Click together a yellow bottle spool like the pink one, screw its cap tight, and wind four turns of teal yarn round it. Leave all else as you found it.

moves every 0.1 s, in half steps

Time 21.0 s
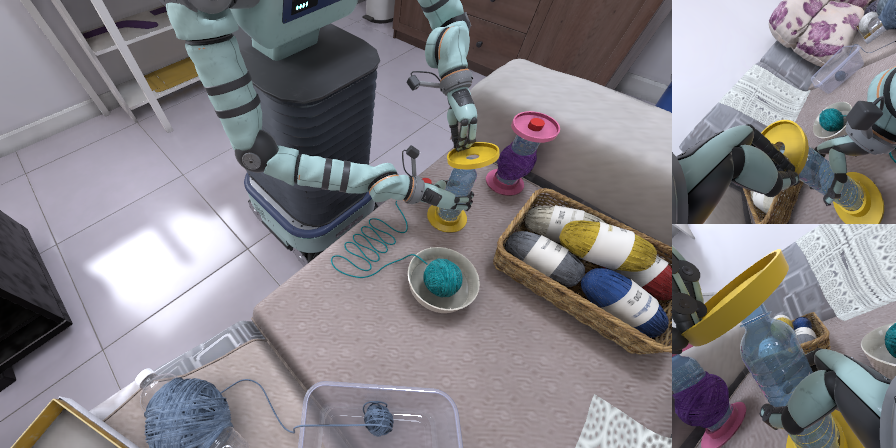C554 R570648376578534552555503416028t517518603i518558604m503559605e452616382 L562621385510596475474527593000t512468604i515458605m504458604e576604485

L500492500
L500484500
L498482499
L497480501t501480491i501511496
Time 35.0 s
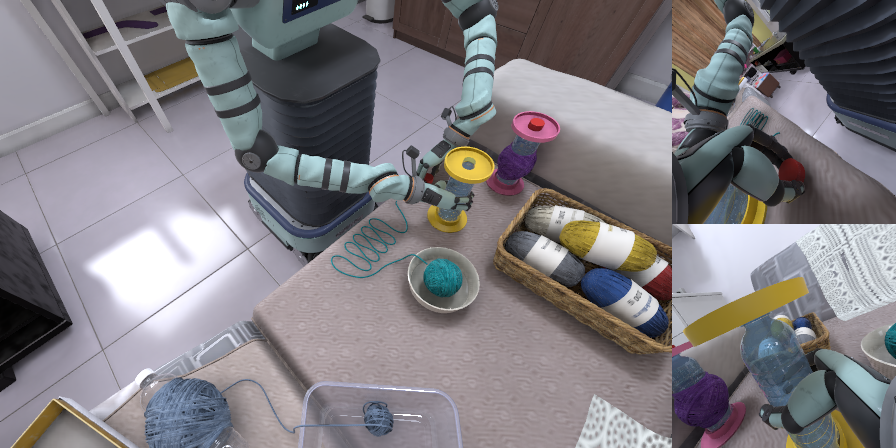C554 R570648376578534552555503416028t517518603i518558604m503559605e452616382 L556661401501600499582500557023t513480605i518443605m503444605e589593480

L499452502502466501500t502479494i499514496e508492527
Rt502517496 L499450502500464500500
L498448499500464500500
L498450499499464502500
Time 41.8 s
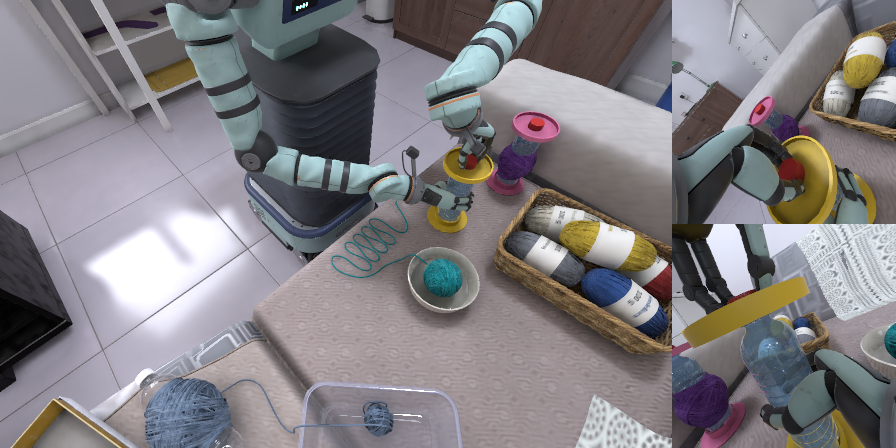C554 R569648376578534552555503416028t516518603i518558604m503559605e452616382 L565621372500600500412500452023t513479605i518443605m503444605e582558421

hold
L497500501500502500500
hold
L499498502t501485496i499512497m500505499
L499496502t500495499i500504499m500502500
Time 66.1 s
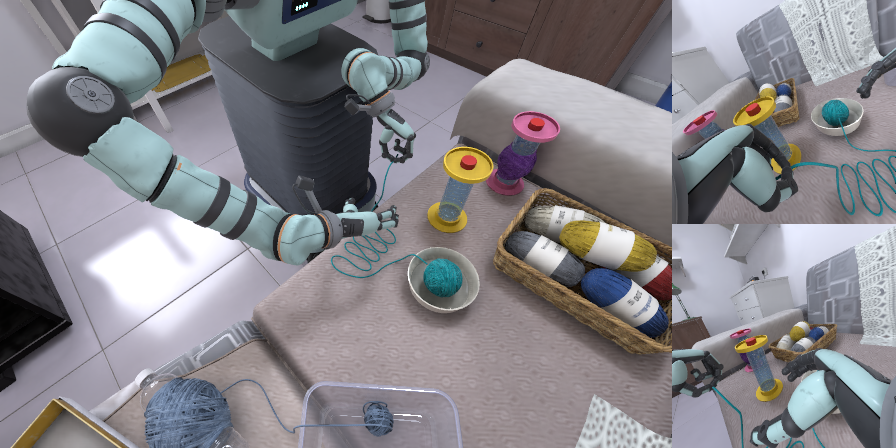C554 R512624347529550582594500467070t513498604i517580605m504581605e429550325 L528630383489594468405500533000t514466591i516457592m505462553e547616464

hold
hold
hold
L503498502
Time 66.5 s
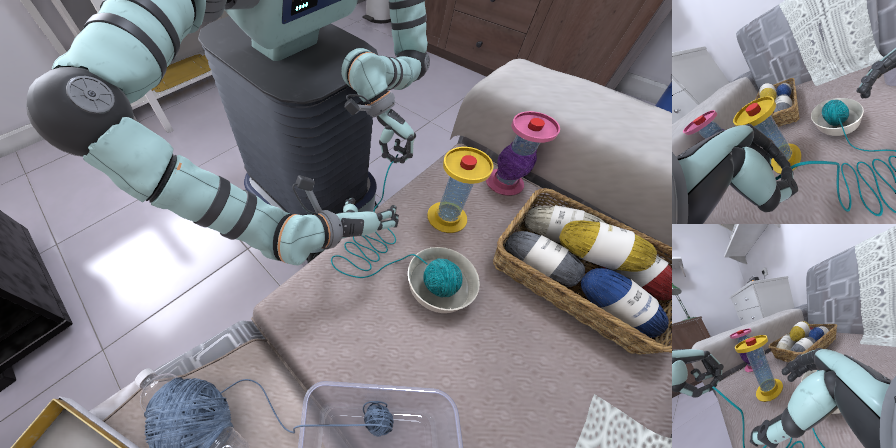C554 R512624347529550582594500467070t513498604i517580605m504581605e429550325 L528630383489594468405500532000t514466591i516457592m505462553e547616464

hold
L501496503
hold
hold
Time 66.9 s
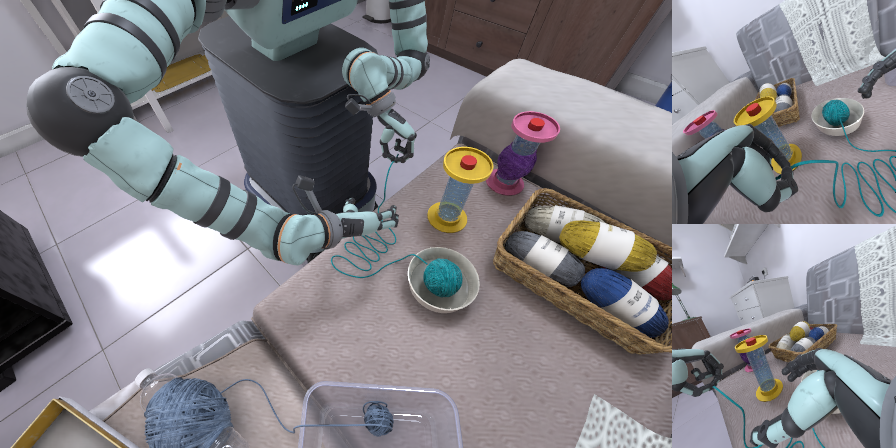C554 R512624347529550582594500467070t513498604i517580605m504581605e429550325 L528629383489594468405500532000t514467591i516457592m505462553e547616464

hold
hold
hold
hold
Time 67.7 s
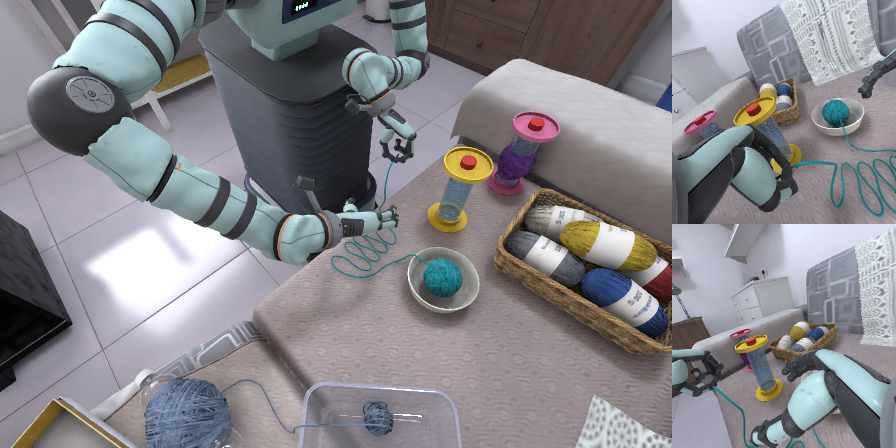C554 R512624347529550582594500467070t513498604i517580605m504581605e429550325 L528629383489594468405500532000t514467591i516457592m505462553e547616464

hold
hold
hold
hold
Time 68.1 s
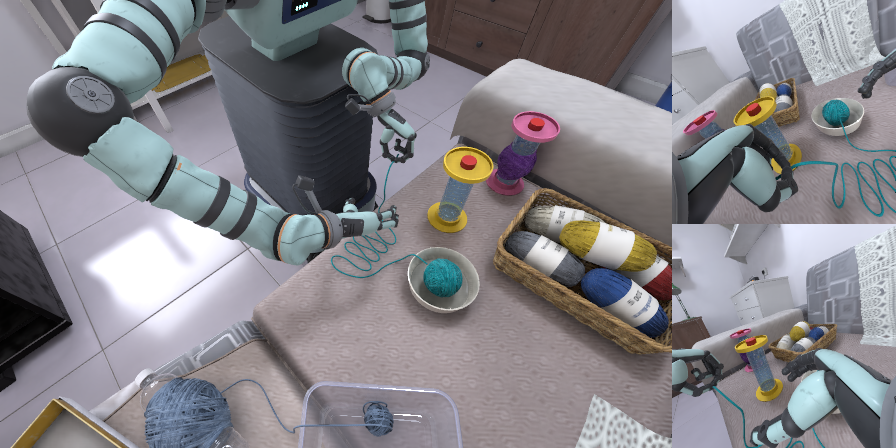C554 R512624347529550582594500467070t513498604i517580605m504581605e429550325 L528629383489594468405500532000t514467591i516457592m505462553e547616464

hold
hold
hold
hold
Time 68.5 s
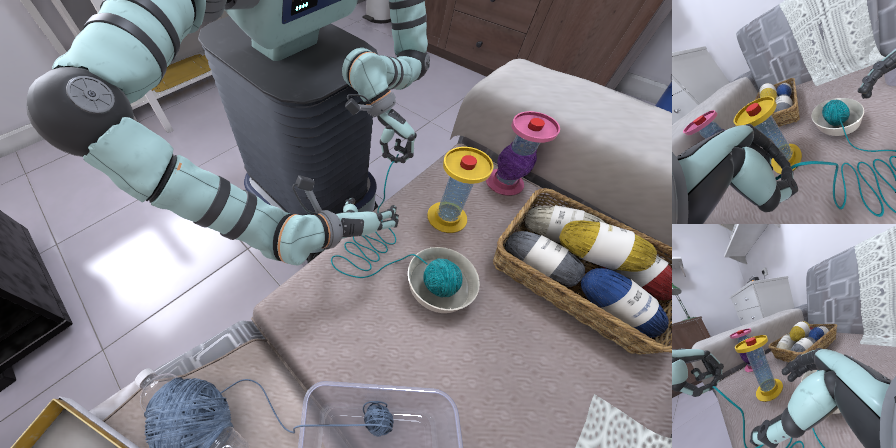C554 R512624347529550582594500467070t513498604i517580605m504581605e429550325 L528629383489594468405500532000t514467591i516457592m505462553e547616464

hold
hold
hold
hold
hold
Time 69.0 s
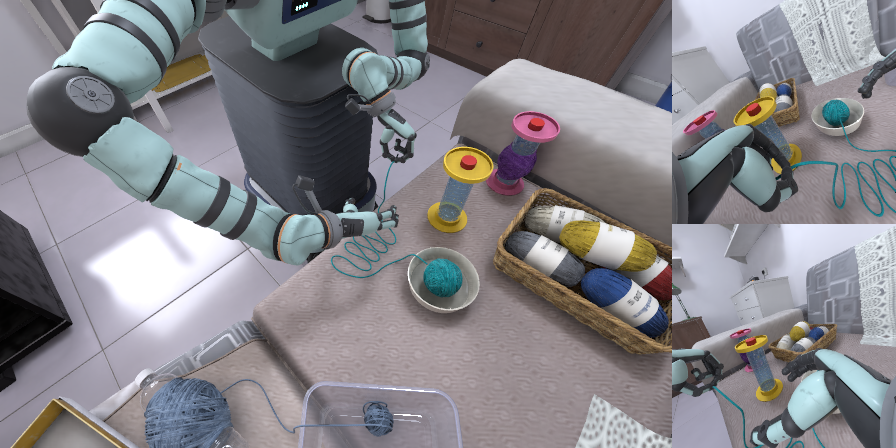C554 R512624347529550582594500467070t513498604i517580605m504581605e429550325 L528629383489594468405500532000t514467591i516457592m505462553e547616464

hold
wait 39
R515500538495502502500t500505500i500494500m500496500
R528502573491506504500m500495500
R530504581491508504500t500505500i500494500m500495500
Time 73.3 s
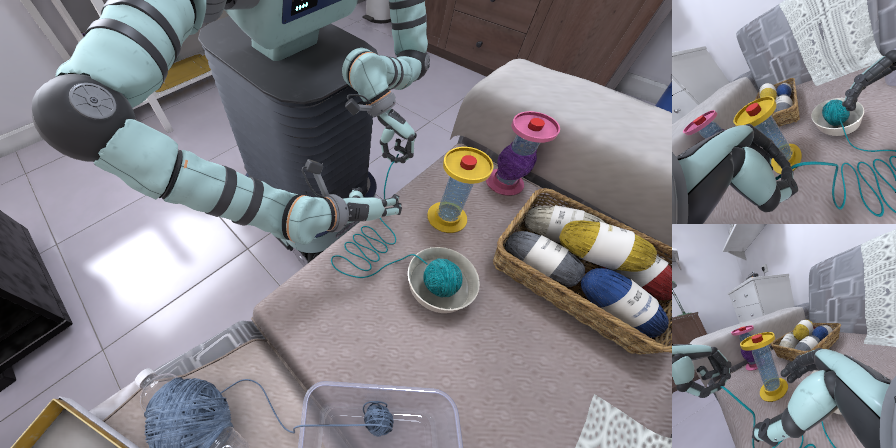C554 R516625357530554579593500464062t513502604i517575605m504577605e428552325 L528629383489594468405500532000t514467591i516457592m505462553e547616464

R530510577492506502500t500505500i500494500m500495500
R527518566t500505500i500494500m500495500
R522526554t500505500i500494500m500495500
R522530551t500505500i500494500m500495500
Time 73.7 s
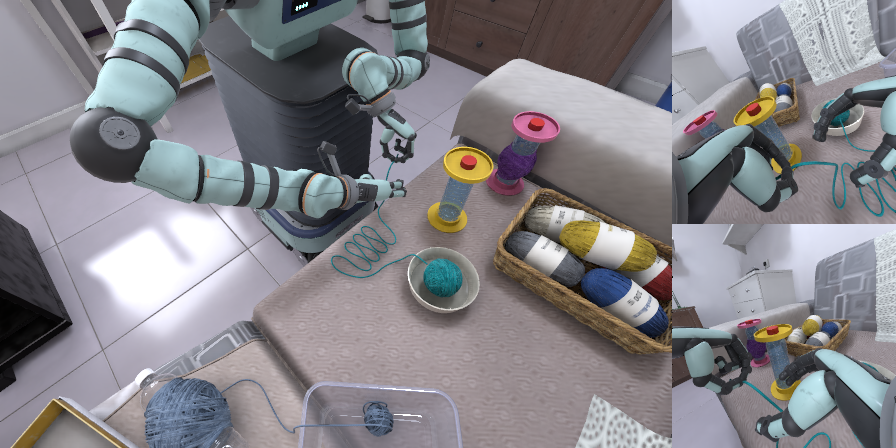C554 R521631370531556577593500463051t513507604i517569605m504572605e428564328 L528630383489594468405500532000t514467591i516457592m505462553e547616464

R519528547t500505500i500495500m500495500
R511516529t500504500i500495500m500495500
Rt500504500i500495500m500495500
Rt500504500i500496500m500495500
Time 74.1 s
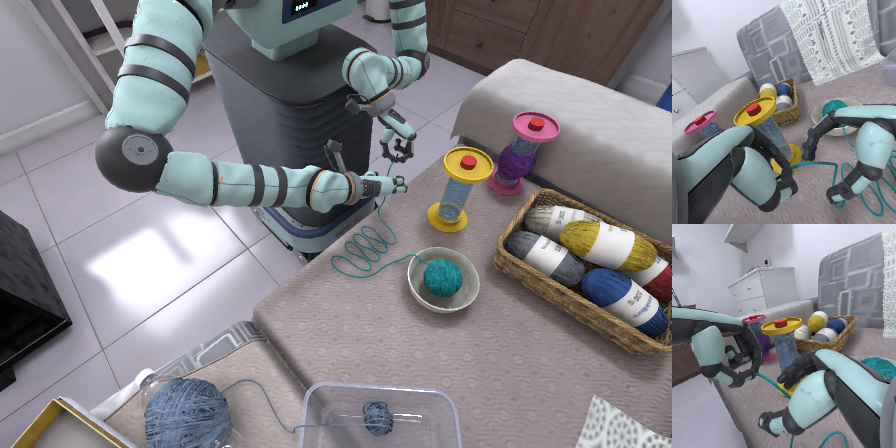C554 R523634375531556577593500463040t513512604i517563605m504566605e429572330 L528629383489594468405500532000t514467591i516457592m505462553e547616464

R499498502t500504500i500496500m500495500
Rt500504500i500496500m500495500
Rt500504500i500496500m500495500
Rt500504500i500496500m500495500
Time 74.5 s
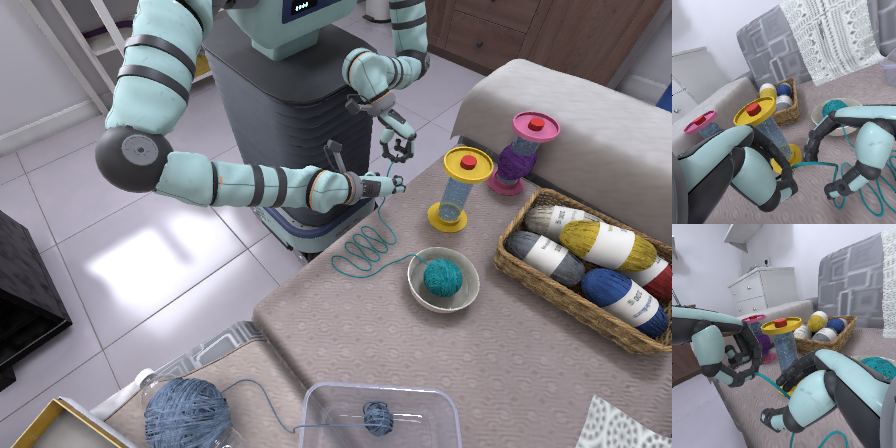C554 R523634375531556577593500463030t513516604i517558605m504560605e429572331 L528629383489594468405500532000t514467591i516457592m505462553e547616464

Rt500504500i500496500m500495500
Rt500504500i500496500m500495500
Rt500505500i500496500m500495500
Rt500505500i500496500m500495500
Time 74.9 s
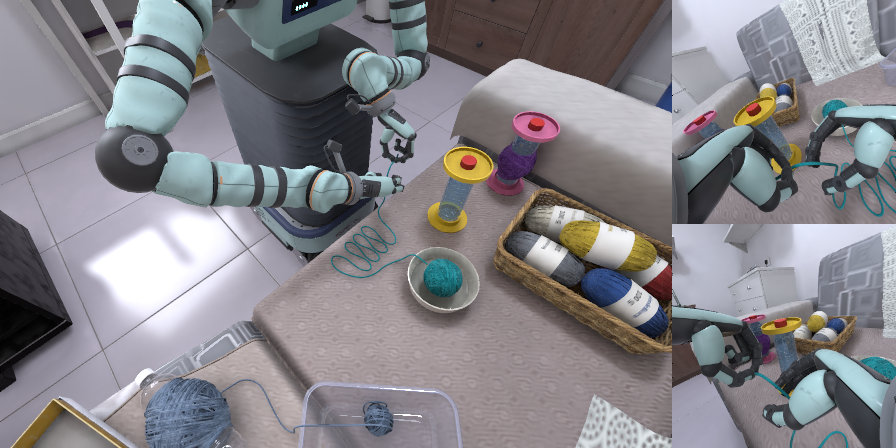C554 R523634375531556577593500463020t513521605i517554605m504554605e429572331 L528629383489594468405500532000t514467591i516457592m505462553e547616464

Rt500505500i500496500m500495500
Rt500505500i500496500m500495500
Rt500505500i500496500m500495500
Rt500505500i500496500m500495500
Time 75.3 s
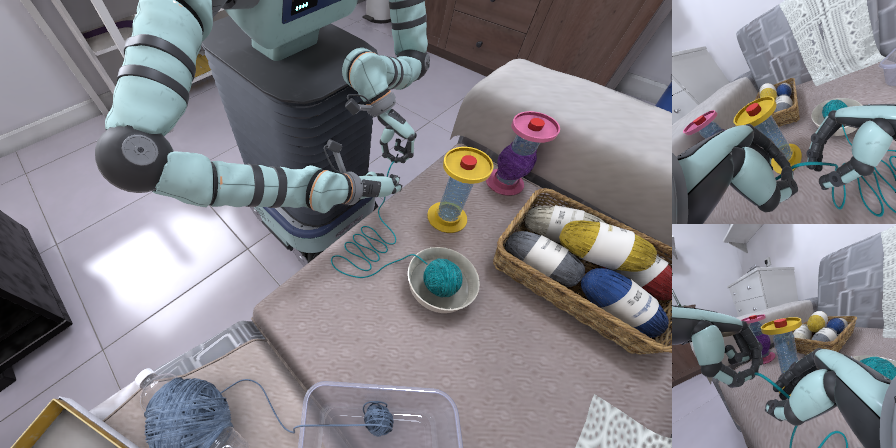C554 R523634375531556577593500463010t513527605i517549605m504548606e429572331 L528629383489594468405500532000t514467591i516457592m505462553e547616464

Rt499505500i500495500m500495500
Rt499505500i500495500m500494500
Rt500505500i500495500
Rt500505500i500496500
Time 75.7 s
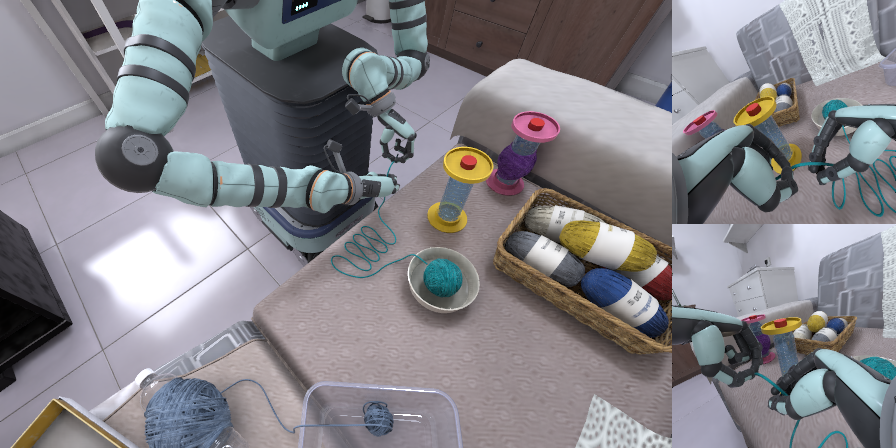C554 R523634375531556577593500463000t513532605i517544606m504542606e429572331 L528629383489594468405500532000t514467591i516457592m505462553e547616464

Rt500505500
Rt500504499i500497499m500498499
Rt501513495i499490496m500496497
Rt501511496i500492497m500497498
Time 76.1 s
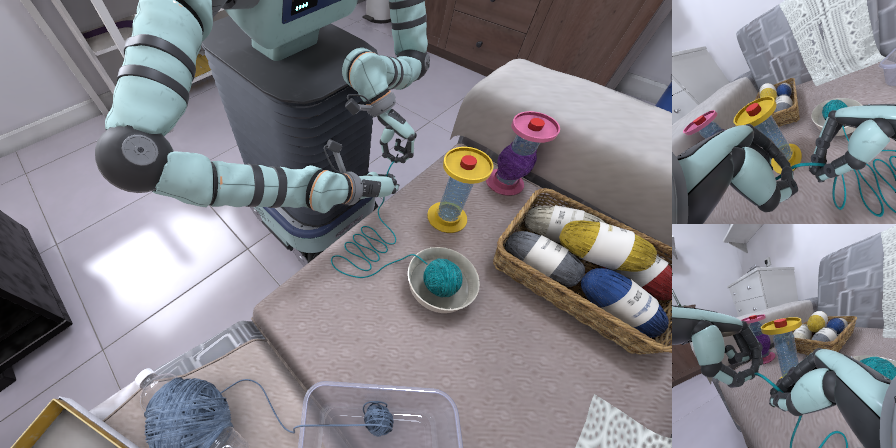C554 R523634375531556577593500463000t512535604i517542605m504540605e429572331 L528629383489594468405500532000t514467591i516457592m505462553e547616464

Rt501504499i500496499m500498500
Rt502509497i500492497m500496499
Rt503519492i498486494m501492497
Rt504526486i497481490m501490494
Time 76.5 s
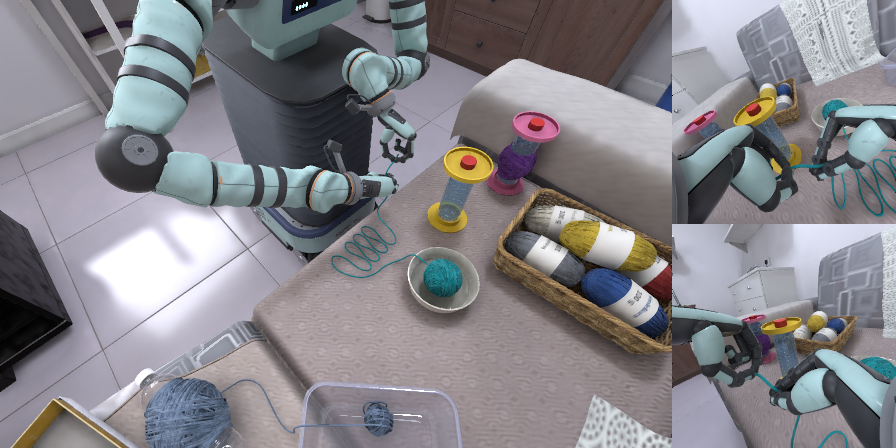C554 R523634375531556577593500463000t512536604i518540605m505539605e429572331 L528629383489594468405500532000t514467591i516457592m505462553e547616464

Rt504526487
Rm500491495
hold
Lt505477482i505520483
Lt503483492i502513495m500502504
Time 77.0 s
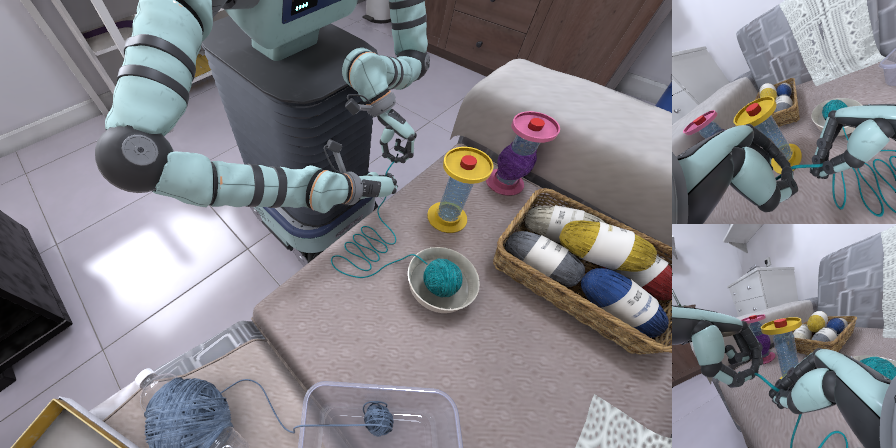C554 R523634375531556577593500463000t511539603i518539604m503537604e429572331 L528629383489594468405500532000t514467591i516457592m505462553e547616464

Rt505523488 Lt501502510i499492512m499498529
Lt498527514i499466514m498476548
Lt496541509i499461510m497455546
Lt497540503i503465502m499452527
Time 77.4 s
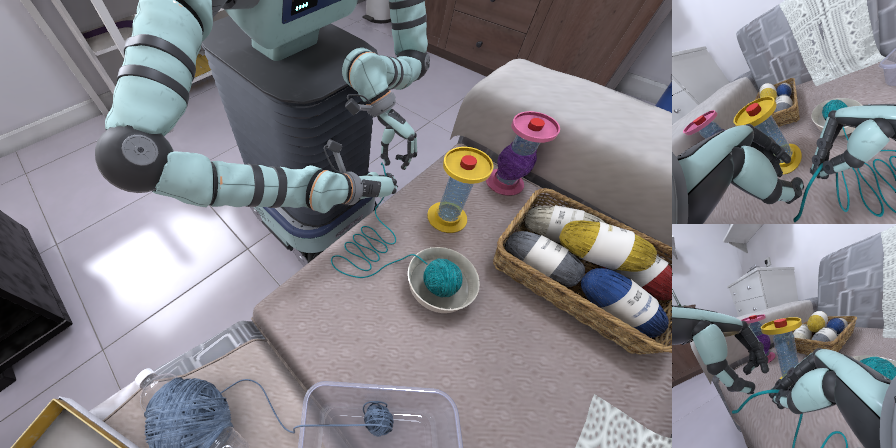C554 R523634375531556577593500463000t511539603i518539604m503537604e429572331 L528629383489594468405500532033t513485605i514431607m503447598e547616464

Lt500524498i503481497
Li503490497m501485500
Lt501505499m500491500
hold
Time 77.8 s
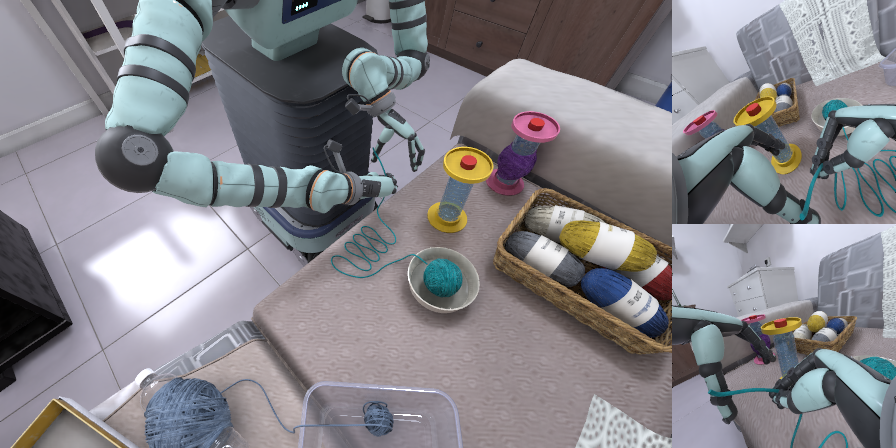C554 R523634375531556577593500463000t511539603i518539604m503537604e429572331 L528629383489594468405500532081t513509603i518415605m504414605e547616464

hold
hold
L514496515493502501500e538494514
L532496529485502506500e569488536
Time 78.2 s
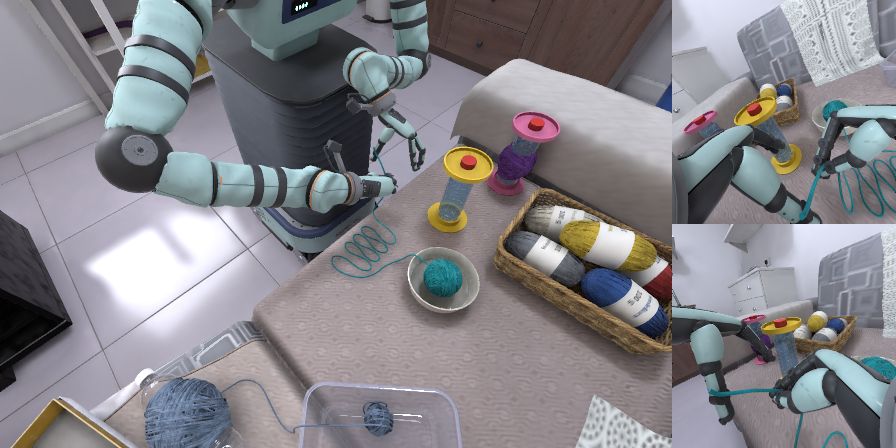C554 R523634375531556577593500463000t511539603i518539604m503537604e429572331 L529629384488593466406500533081t513511603i518415605m503410606e550615466

L550498542479504509500e596474561
R502496501497502501500 L563500551473504512500e607462588
R503496495494504503500 L561506550470504513500e595452600
R506498485488506505500 L554516542470504513500e573450598
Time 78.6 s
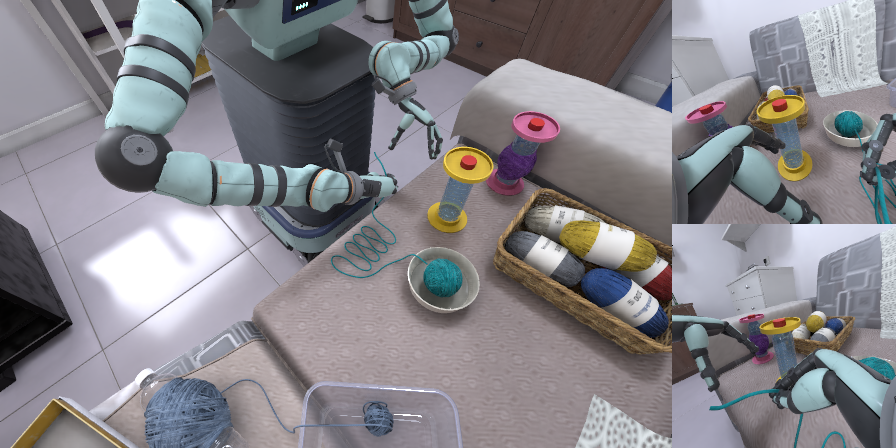C554 R524634375532558575592500461000t511539603i518539604m503537604e429572331 L541630393480584449407500535081t513511603i518415605m503410605e570608484

R510498474480508507500 L548526534469504515500e547454595
R515496465475512509500 L544534527469504515500e522462591
R517496461472514509500 L544536524468506512500e502472582
R515498460472514509500 L544536524467504514500e485482576
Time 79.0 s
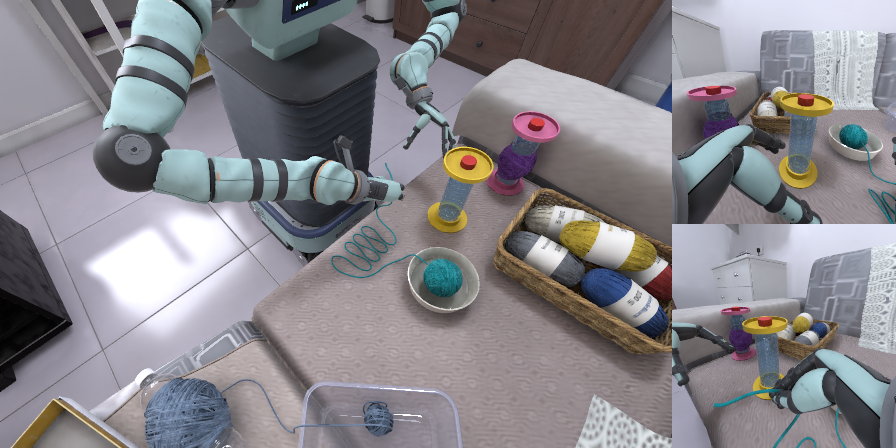C554 R527635367533572561589498454000t511539603i518539604m503537604e428573331 L551636399471567432408500539081t513511603i518415605m503410605e576599504

R514498462472514509500 L543536522469504515500e465494567
R516496463472514509500 L543536517469504515500e443510557
R517498461472514509500 L545540502470504513500e421532534
R516498463473514508500 L547544483473504512500e392558504
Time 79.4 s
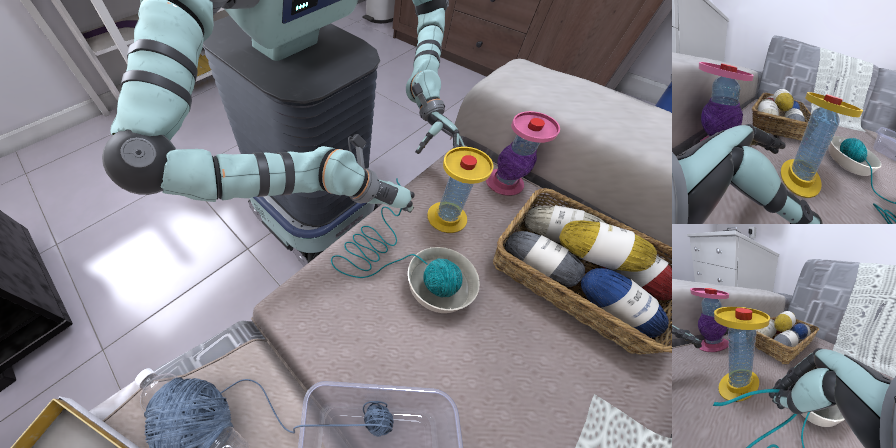C554 R531635357533585541584493446000t511539603i518539604m503537604e429575332 L560644402462546420410500543081t513511603i518415605m503410605e565601516

R512498470478510506500 L549546461477502512500e366576461
R507498479484508505500 L549548450480502512500e369576419
R504498489489504503500 L537542443481500510500e408556398
R501498498 L519536442486500508500e450536401
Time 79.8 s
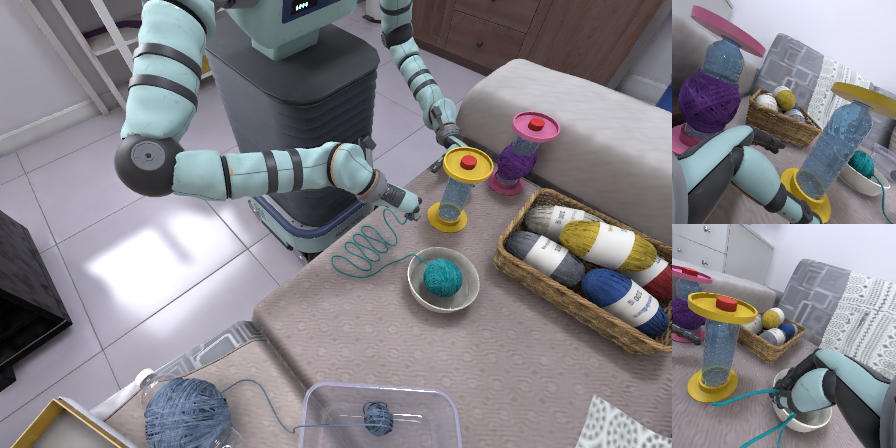C554 R533636352532591528581489442000t511539603i518539604m503537604e432577333 L570654392456530415411500546081t513511603i518415605m503410605e541615501

L501520453493498505500
L490508469
L490500485
hold
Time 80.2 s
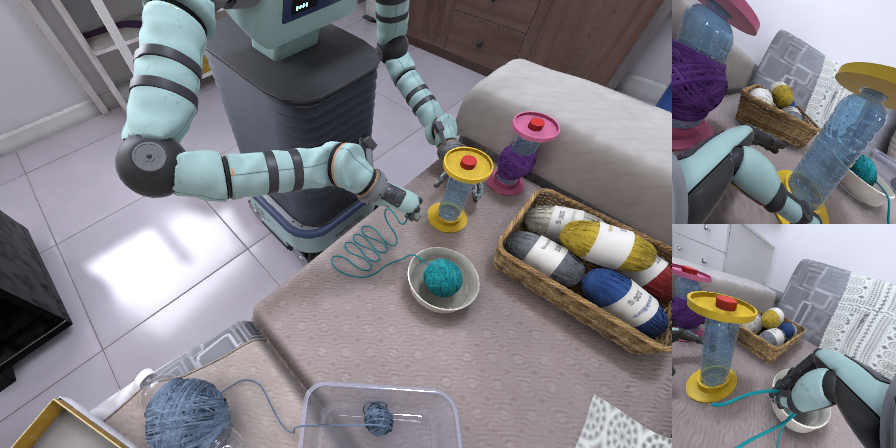C554 R533635352532591528581489443000t511539603i518539604m503537604e432577333 L570657384456526414411500546081t513511603i518415605m503410605e537618491

hold
hold
hold
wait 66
R524494495490502506500 L488504477t500493502i500500499m500502500
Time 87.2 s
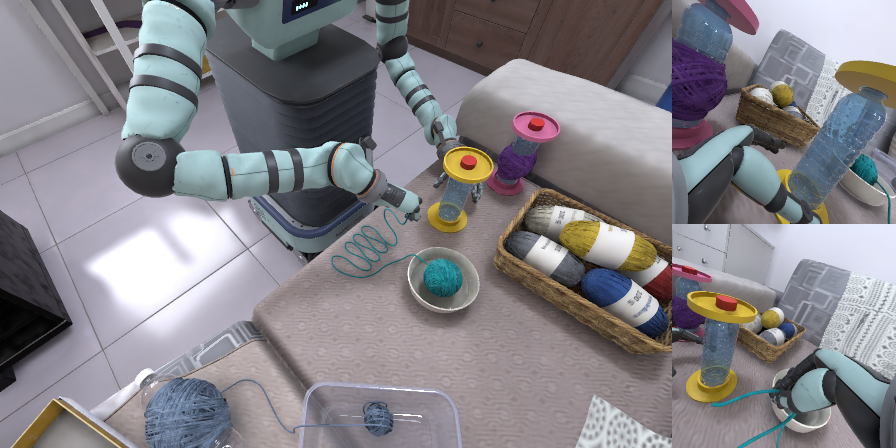C554 R534636352532591527581489442000t511539603i518539604m503537604e432577333 L570658383456526414411500545081t513511603i518415605m503410605e537618491

R552490490479502513500t504521489i497485492m502493496 L477512455t500490502i500503500m500505500
R581486483468502521500t504520490i497486493 L474516449t500491501i500502500
R602482477463502525500t504519490 L474512453i500500499m500504500
R610478479467498525500t504519491m502493497e642480509 L482506471t500497500m500504500
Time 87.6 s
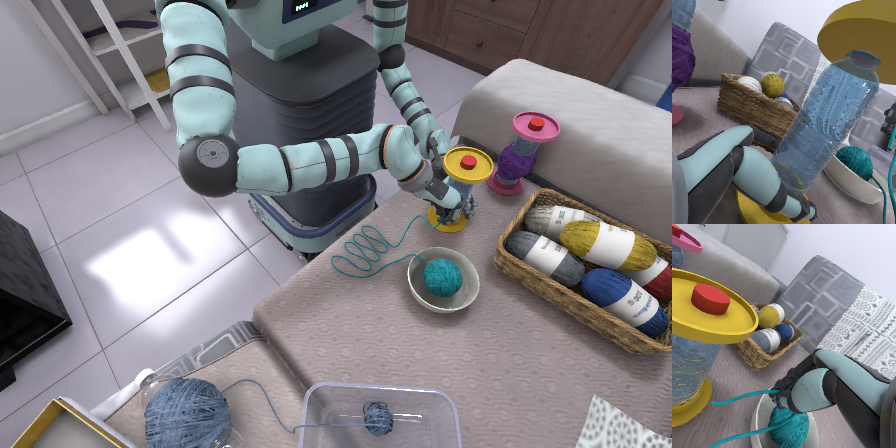C554 R552634347517598504582488444000t511539603i519539604m503537604e453578333 L564661372456526414411500545070t513501605i518421607m503415605e534619480

R612474485478492522500i497487493m502494497 Lt500496500m500505500
R610472495490486517500t504518492 Lt500496500i500492498
R609472511498482515500 Lt500496500m500505500
R602472530502484513500 Lt500496500m500505500
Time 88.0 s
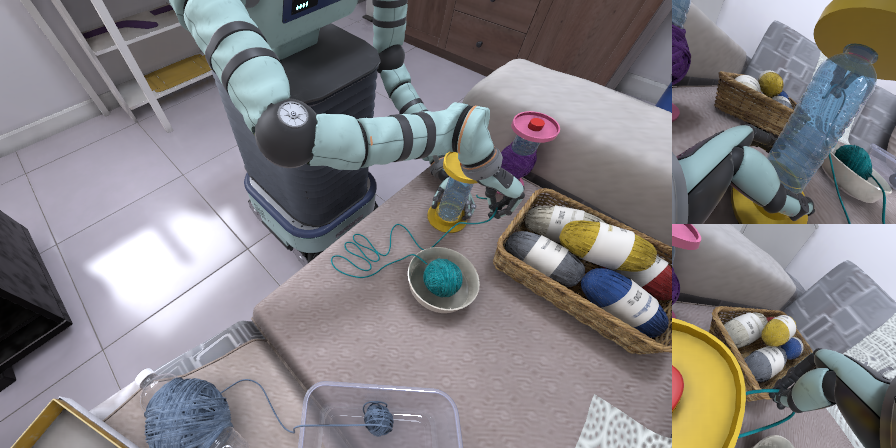C554 R576629347503600499589497454000t511540603i518539604m503537605e480571338 L564661372456526414411500545066t513497605i518414605m503421605e533619479

R595472551502486508500i497488494 L500496500t500496500m500505500
R579476572t504517492e585484561 Lt500496500m500505500
R563480588500496500500e570488560 Lt500496500m500505500
R540482600 Lt500496500m500505500
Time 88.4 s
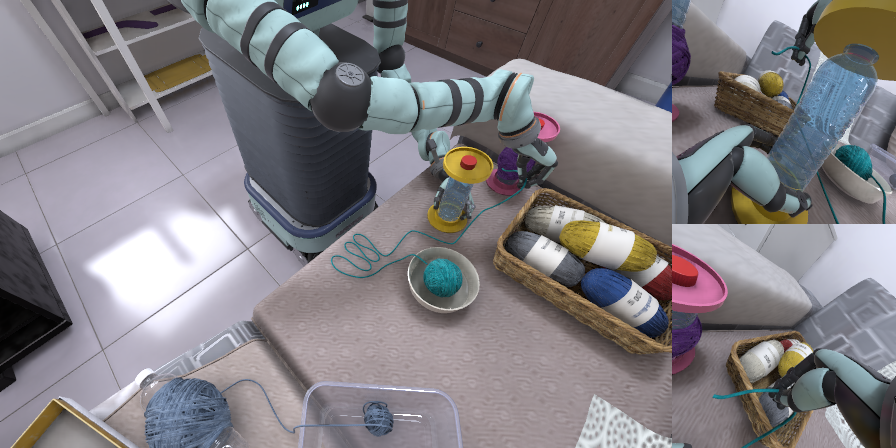C554 R592625364500600500591500459000t512540603i519539604m503537605e498567352 L564661372456526414411500545060t513492605i518413605m503427605e533619479

R518486607 Lm500505500
R492488608 Lt500497500m500505500
R467490603 Lt500501500m500501500
R445492593500500496500e490518501 Lt500493499i500505501m500502499
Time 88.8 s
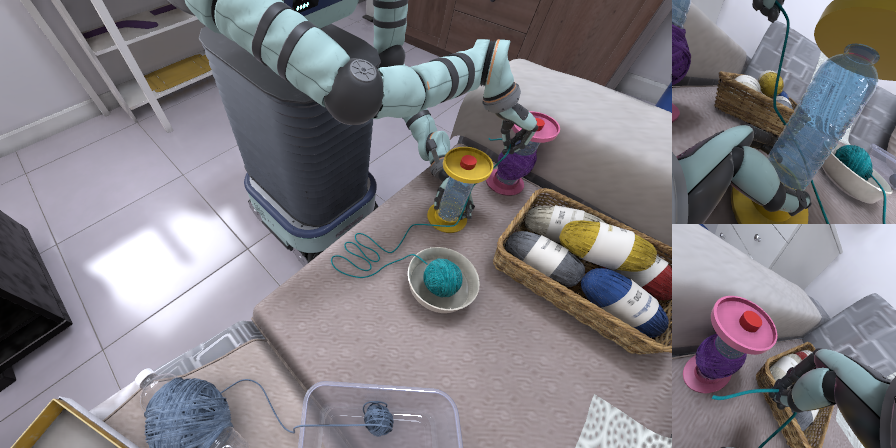C554 R588623387501600500591499459000t512540603i519539604m503537605e503569358 L564661372456526414411500545058t513492605i518413605m503429606e533619479

R427494581498502492500e479522488 Lt501485499i500510503m500504499
R408498561496504491500e465532480 L499500502t501479497i500514503m500507499
R396502542497506489500e454542476 L499504502t501483498m500508499
R389504518498512487500e441546471 Lt501483497i500509501m500513498
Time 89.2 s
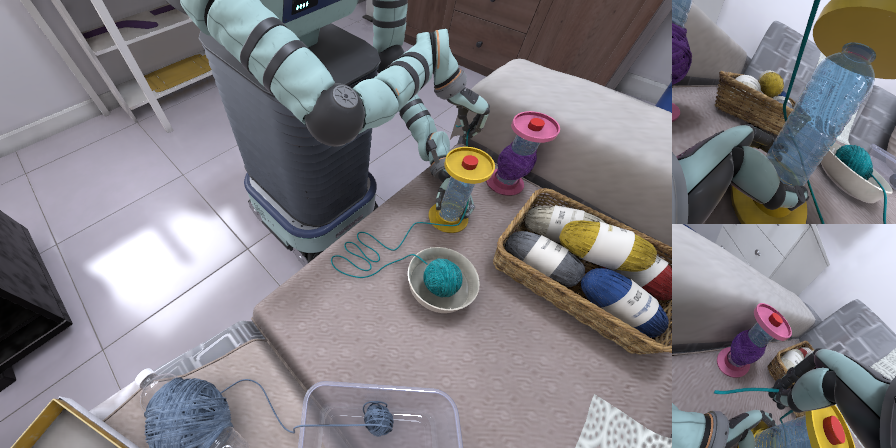C554 R568623399510599497589490456000t512540603i519539604m503537605e495576354 L564661372456526414411500545048t514486605i518423608m504428605e533619478

R388506495496518486500e430548470
R394510468496522486500e417542467 Lm500513498
R400516449498522487500e409532462 Li499504500
R413522430498522487500e406520459
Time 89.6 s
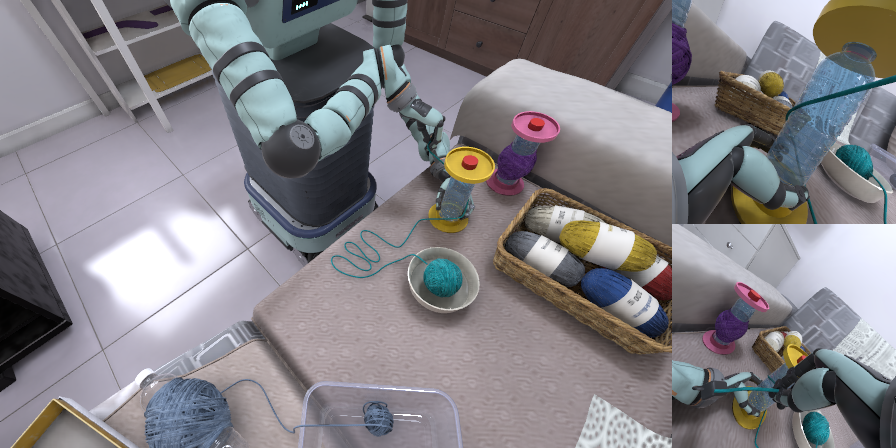C554 R546626390521598494580479443000t512540603i519539604m503537605e478585346 L564662372456526414411500545047t514486605i518425608m504429605e533619478

R421528416495524488500e405510460
R419526411489530491500e407510473
R415522411484536496500e409516486
R410518411483540497500e409516495
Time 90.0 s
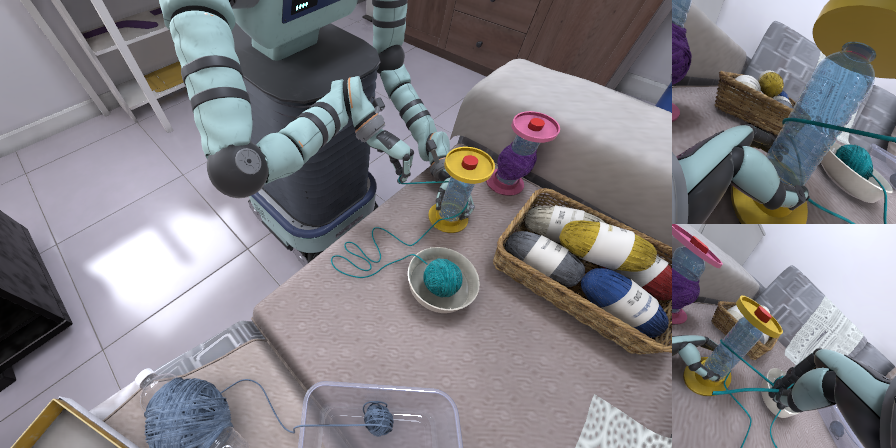C554 R529631370524595481562469428000t512540603i519539604m503537605e457587340 L564662372456526414411500545047t514486605i517426607m504428605e533619478

R405512412485540498500e407512498
R400504416484540500500 Lt499483496i500503500
R397500422485538503500
R396496423485536503500e392506524
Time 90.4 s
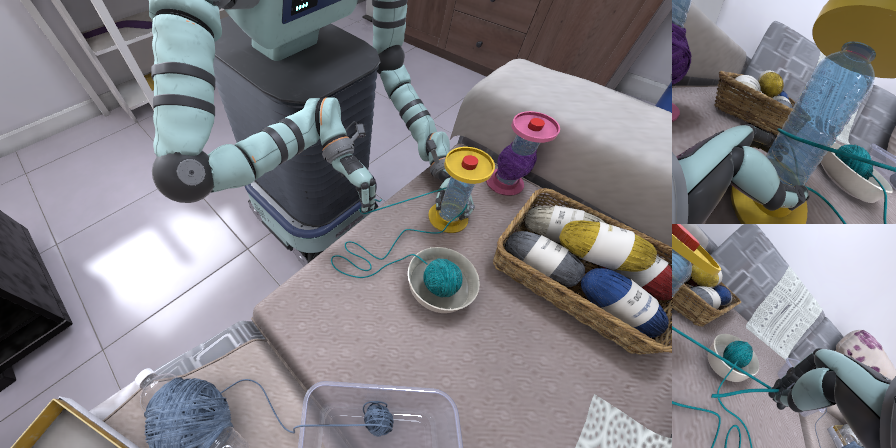C554 R508632351517592465540461417000t512541603i519539604m503537605e436589340 L564662372456526414411500545046t514486604i518426607m504428605e533619478

R394496424486538501500e389504534
R392496423486538501500e400494531 Lt500481496i500506500m499512498
R394494424485536503500e409488531
R395494425486536504500e416484535
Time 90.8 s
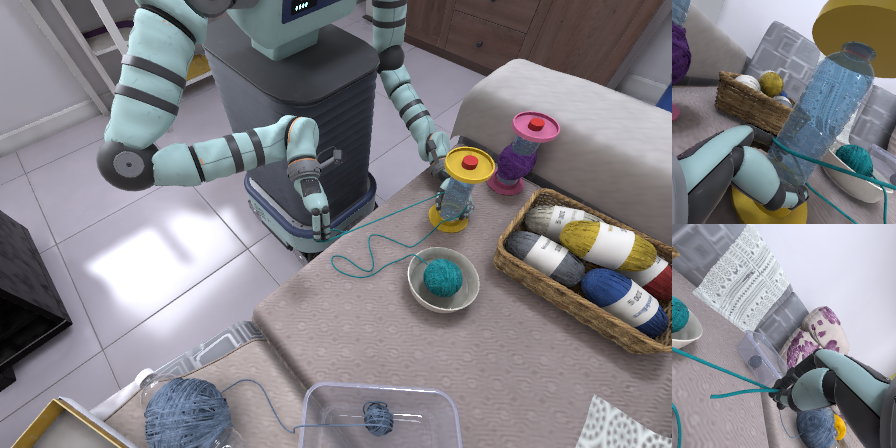C554 R485631333506589454517454413000t512541603i519539604m503537605e413588346 L564662372456526414411500545046t514486604i518427607m504428605e533619478

R394494424487536502500e425472527
R395494422489534503500e434468523
R395494422491532504500e440464521
R394494422492530502500e447464521
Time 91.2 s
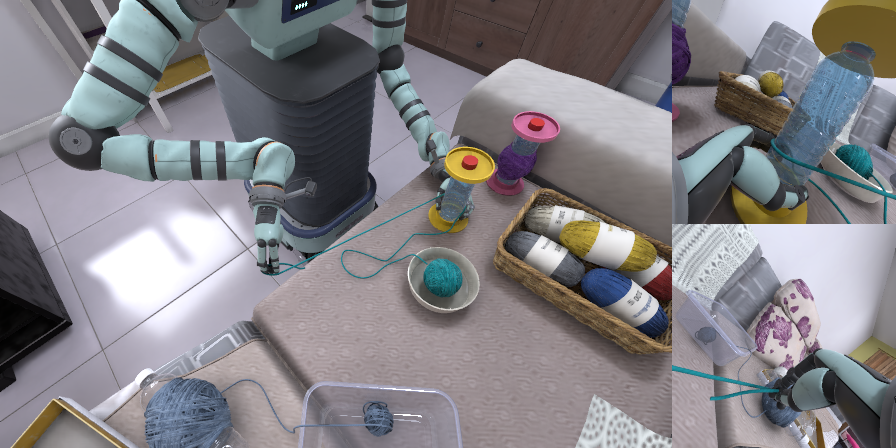C554 R462630316493585448496448415000t512541603i519539604m503537605e398580351 L564662372456526414411500545045t514486604i518427607m504428605e533619478

R394492422492532502500e453468522
R394492422494532503500e462470518
R393492421494530503500e472466509
R393492421495528502500e475470509
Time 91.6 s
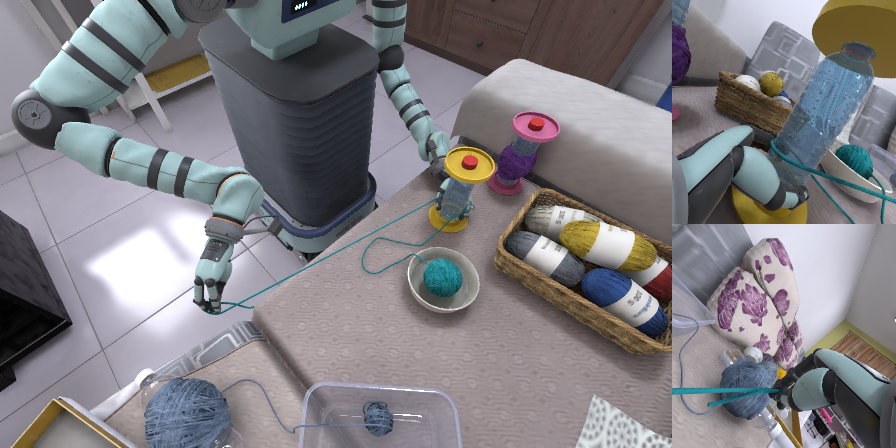C554 R439630298481583448478444420000t512542603i519539604m503537605e389572354 L564662372456526414411500545045t514486604i518427607m504428605e533619478

R395492422495524502500e480466503
R393492421497520501500e489456491
R393490421498518499500e494450485
R394490422497516498500e500458484
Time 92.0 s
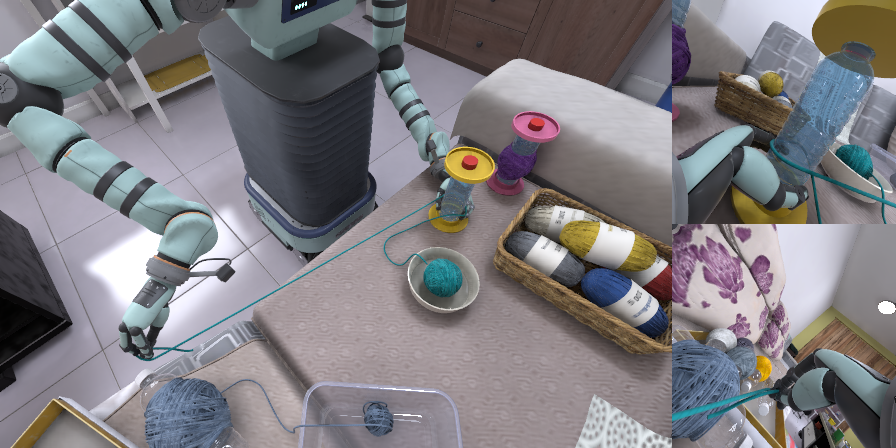C554 R416629280474582449467443425000t512542603i519539604m503537605e386562353 L564662372456526414411500545045t514486604i518427607m504428605e533619478

R394490422497516498500e503470486
R394488420498516499500e509482484
R396488423499516497500e510494487
R415490439499512497500e511504488
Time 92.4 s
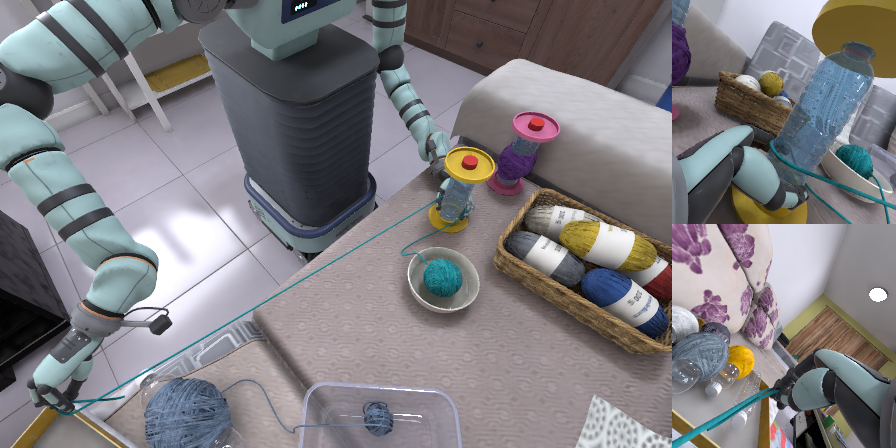C554 R394628263470582452457443430000t512542603i519539604m503537605e387557350 L564662372456526414411500545045t514486604i518427607m504428605e533619478

R441492458498508499500e512508491
R469490478
R490494494500502500500
hold
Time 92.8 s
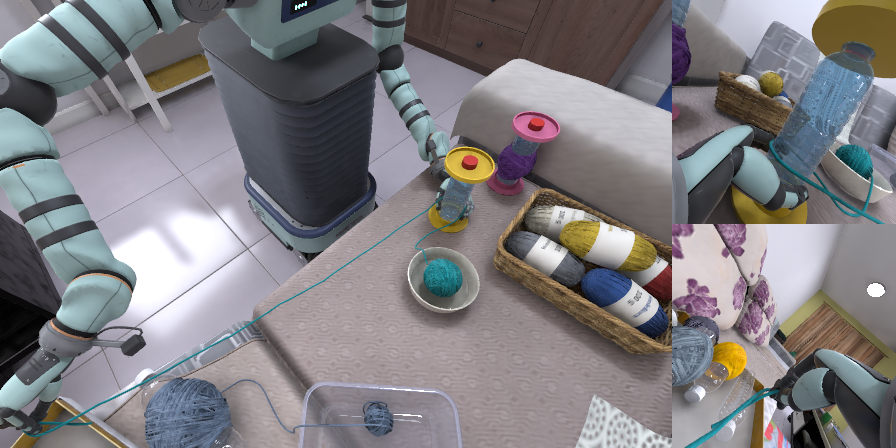C554 R389627258469582452455443431000t512542603i519539604m503537605e388558348 L564662372456526414411500545045t514486604i518427607m504428605e533619478

hold
hold
hold
hold
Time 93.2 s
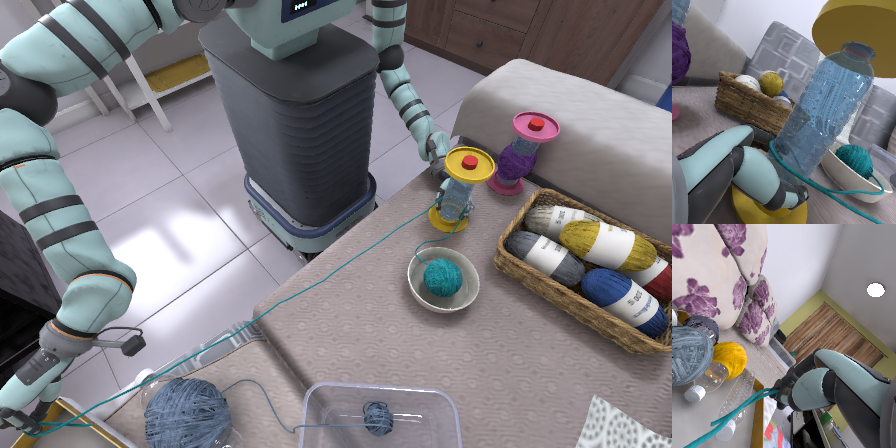C554 R389628258469582452455443431000t512542603i519539604m503537605e388558348 L564662372456526414411500545045t514486604i518427607m504428605e533619478

hold
hold
hold
hold
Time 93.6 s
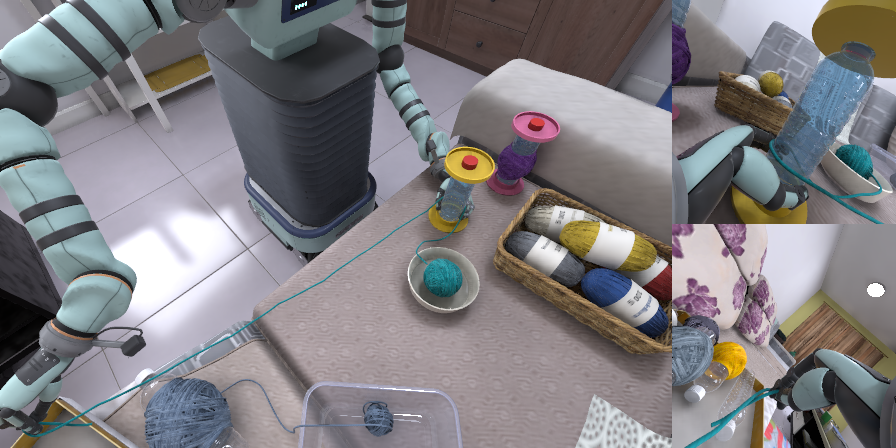C554 R389628258469582452455443431000t512542603i519539604m503537605e388558348 L564662372456526414411500545045t514486604i518427607m504428605e533619478

hold
hold
hold
hold
hold
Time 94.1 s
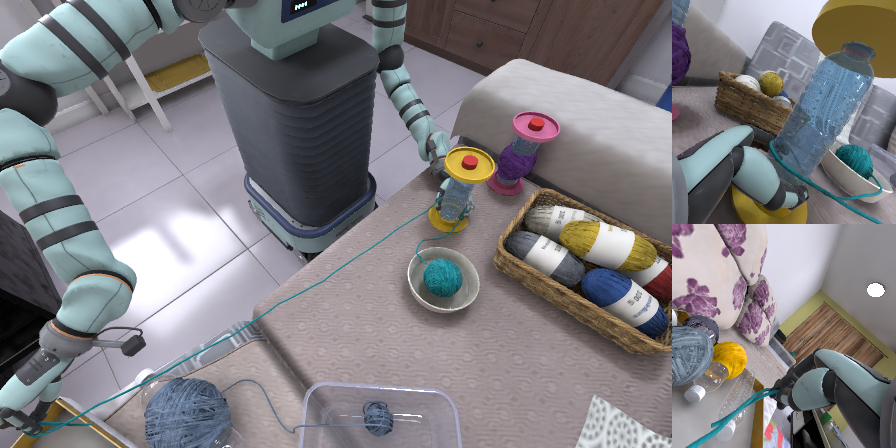C554 R389628258469582452455443431000t512542603i519539604m503537605e388558348 L564662372456526414411500545045t514486604i518427607m504428605e533619478

R529496518500496500500
R564496538502490501500
R599498556502484501500
R626502571502480501500e496510507
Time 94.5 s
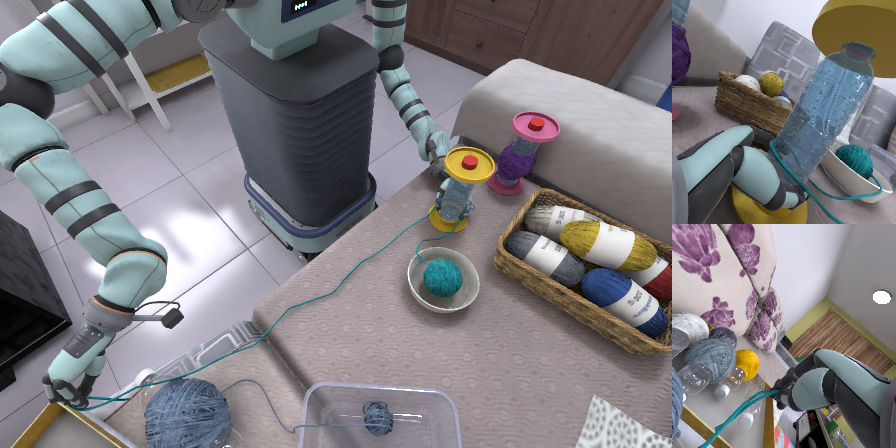C554 R405628268473582451462443427000t512542603i519539604m503537605e387558350 L564662372456526414411500545045t514486604i518427607m504428605e533619478

R636502576502476501500e503524504
R639500578502476501500e509542505
R639500578503476502500e518558505
R639502578504476500500e525566505
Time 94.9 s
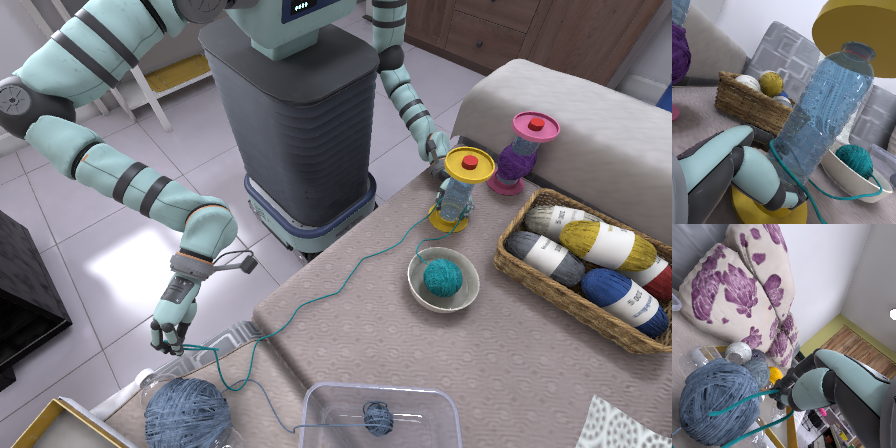C554 R435629285480583448477445420000t512542603i519539604m503537605e388566351 L564662372456526414411500545045t514486604i518427607m504428605e533619478

R639502578503476499500e535574503
R639500578503474499500e545576502
R637500584504472500500e547568501
R631502590507468499500e552560502
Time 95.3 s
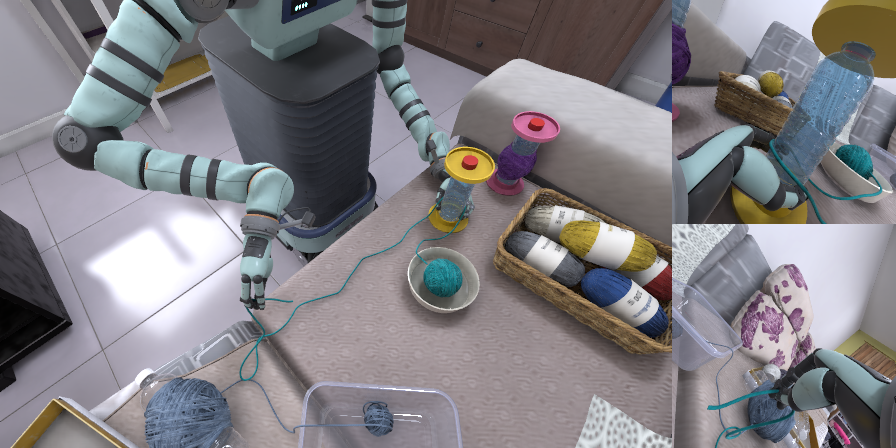C554 R464630303490585448493447415000t512542603i519539604m503537605e397582352 L564662372456526414411500545045t514486604i518427607m504428605e533619478

R627502597509462496500e550550501
R622502601512460495500e552544497
R621502603511460497500e559544497
R622502601511458497500e567540494
